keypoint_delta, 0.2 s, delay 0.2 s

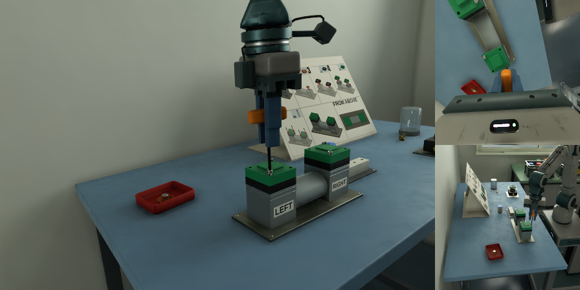R 71 115 448, 1 100 0, 26 0 -96, 15. Base. Camera 275, -2 26 96, 100 6 0

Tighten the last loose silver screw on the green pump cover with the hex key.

R500494500500500484500499516 B500500500
